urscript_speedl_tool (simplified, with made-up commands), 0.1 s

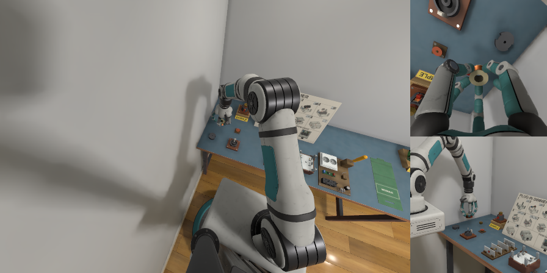R 110 790 563, 0 100 0, -68 0 73, 45, tips 0 -27 147, 24 -8 148, 24 33 147, -14 19 147, -23 -8 147. Base. Camera 1738, 0 87 49, 100 0 0

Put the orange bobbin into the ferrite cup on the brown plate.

speedl(in_tool([-0.001, -0.009, -0.024, 0.01, 0.00, 0.10]), a=5)
rq_move(206)
set_thumb([0.000, 0.000, 0.000])
set_index([0.000, 0.000, 0.000])
set_middle([0.000, 0.000, 0.000])
set_ring([0.000, 0.000, 0.000])
set_little([0.000, 0.000, 0.000])
set_base([0.000, 0.000, 0.00])
